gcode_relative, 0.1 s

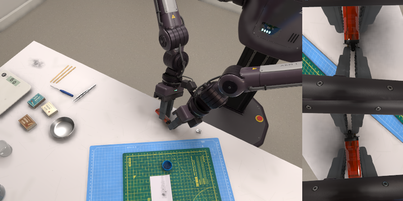R 482 -233 26, 54 16 -83, 82 -32 47, 22. L 503 -188 19, 29 -41 -86, -78 42 -46, 7. Camera 894 -86 765, -50 -25 -83, -49 87 3

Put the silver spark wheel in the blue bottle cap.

T1 G91 G1 X0.0 Y0.0 Z0.0 A-0.1 B0.1 C0.0 S0.0
T2 G91 G1 X-0.3 Y0.3 Z-1.8 A-0.3 B0.3 C-0.2 S0.1
